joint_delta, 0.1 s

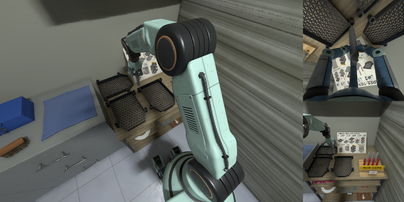R joints -8 28 79 -12 48 -12, 615 54 208, 28 -9 -96, 86 46 21, 18, tips 0 -17 147, 16 10 147, -14 8 146. Torso joints 235. Base. Camera 41 183 691, 53 -22 -82, -39 -92 0

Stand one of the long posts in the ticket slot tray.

R498508508496485501485t500510495i488491493m508495496 B500500500
